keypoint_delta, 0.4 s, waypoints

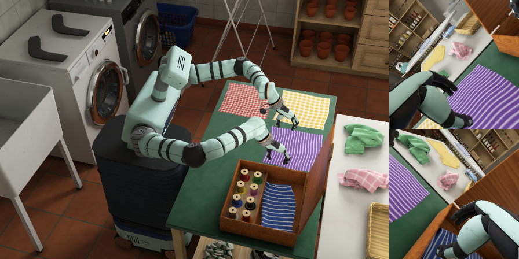R 275 1402 1255, 1 100 0, 95 0 -32, 51, tips 13 7 104, 18 71 105, 3 71 105. L 339 1401 1448, 1 100 -1, -95 1 32, 51, tips 13 -8 105, 18 -71 105, 4 -71 106. Base. Camera 1550, -4 69 72, 100 5 0

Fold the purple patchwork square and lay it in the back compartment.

R501500500499501500499501500t500500500i500500500m500500500 L501500500504501499495501502t500500500i501500501m500500500 B499588498
